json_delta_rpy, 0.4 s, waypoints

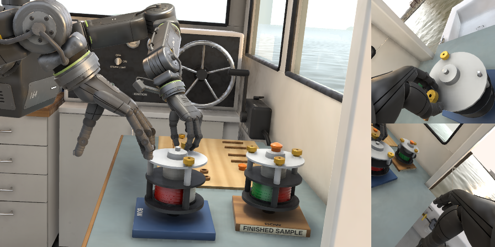R 426 -439 268, 0 0 -100, 94 34 0, 81, tips 13 -10 103, 18 89 104, 3 90 105, -11 90 102, -24 88 86. L 485 -40 175, 0 0 -100, -82 57 0, 27, tips 12 -22 104, 20 -61 105, 5 -63 106, -8 -34 55, -18 -33 50. Base. Camera 595 -1068 467, -10 97 -23, 99 12 7

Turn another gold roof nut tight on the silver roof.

{"right": {"position": {"x": -3.1, "y": -2.0, "z": 0.5}, "rotation": {"roll": 0.1, "pitch": -0.2, "yaw": 0.0}}, "left": {"position": {"x": 18.7, "y": 21.3, "z": 0.9}, "rotation": {"roll": 0.4, "pitch": 0.2, "yaw": -0.5}, "grip": 0.29, "thumb": {"thumb_x": 0.3, "thumb_y": 0.8, "thumb_z": 0.0}, "index": {"index_x": -0.3, "index_y": 4.3, "index_z": -0.7}, "middle": {"middle_x": 0.5, "middle_y": 4.8, "middle_z": -1.1}, "ring": {"ring_x": 0.0, "ring_y": -0.2, "ring_z": 0.9}, "little": {"little_x": 0.1, "little_y": 0.0, "little_z": 0.6}}, "base": {"forward": -0.5, "left": -0.3, "turn_left": 0.0}}
